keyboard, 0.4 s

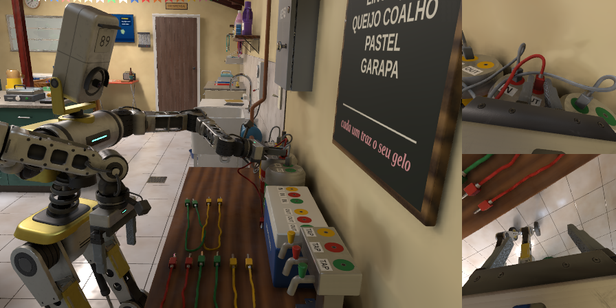R -248 450 711, 0 100 0, -26 0 -97, 110. L 186 350 1225, 95 15 28, 28 0 -96, 22. Base. Camera 553, 1 28 96, 100 -2 0

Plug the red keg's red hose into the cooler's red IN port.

L> a11 r7 s3
